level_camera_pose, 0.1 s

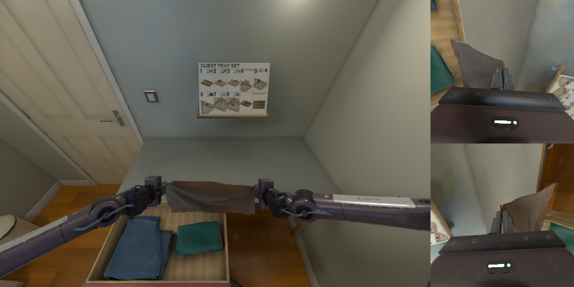R 203 615 358, -4 70 72, 0 72 -70, 4. L -238 592 356, 9 69 72, 0 -72 70, 3. Base. Head 0 43. Camera 1654, 0 68 73, 100 0 0
R551654339496570572500572430004 L441648339509569572500428570003 B500500500 E500500

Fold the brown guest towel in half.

R551654345496569572500572431000 L441648345509569572500428569000
